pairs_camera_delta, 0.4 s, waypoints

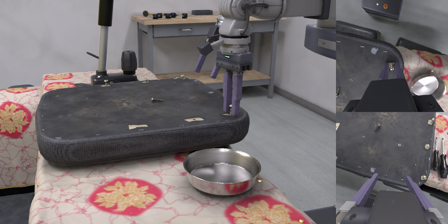R 117 -126 1180, -41 91 8, -47 -28 84, 80. L 153 -9 920, 1 95 32, 55 26 -79, 18. Camera 378, -1 -95 -32

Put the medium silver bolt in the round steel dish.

R: position x=+0 y=-1 z=+0 rotation rx=+0.1 ry=+0.6 rz=-0.4 | L: position x=+0 y=+0 z=+0 rotation rx=-0.2 ry=-17.6 rz=-6.0 grip=-7
